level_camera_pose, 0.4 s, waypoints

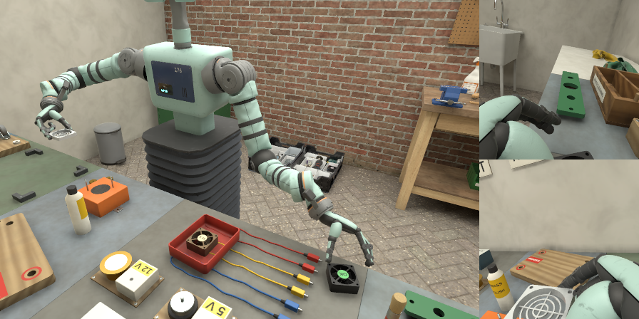R -560 354 851, 71 58 -40, -50 0 -87, 37, tips 13 6 105, 12 72 106, 5 38 52. L 258 490 478, -6 58 -81, -100 0 8, 77, tips 12 6 105, 18 -85 106, 3 -84 105. Base. Camera 544, 1 45 89, 100 -3 0
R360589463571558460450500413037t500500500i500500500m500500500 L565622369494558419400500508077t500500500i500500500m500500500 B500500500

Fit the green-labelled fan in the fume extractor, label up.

R360589463571558460450500413022t500517499i501483499 L562630366494558419400500508068t500493500i500507500m500506500
